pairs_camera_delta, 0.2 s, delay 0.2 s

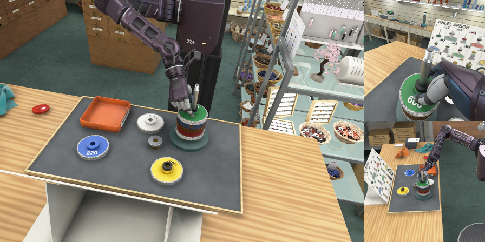R 35 -38 836, 43 72 55, -13 65 -75, 24, tips 13 14 104, 13 64 105, 5 36 62, -9 33 55, -18 33 50. Base. Camera 661, 10 -75 -66

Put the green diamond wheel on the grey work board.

position x=-1 y=+1 z=+1 rotation rx=-0.2 ry=+0.0 rz=+0.0 grip=-3 thumb thumb_x=+0 thumb_y=+3 thumb_z=+0 index index_x=+0 index_y=-3 index_z=+0 middle middle_x=+0 middle_y=+0 middle_z=+1 ring ring_x=+0 ring_y=+0 ring_z=+1 little little_x=+0 little_y=+0 little_z=+0 | base forward=+0 left=+0 turn_left=+0.0
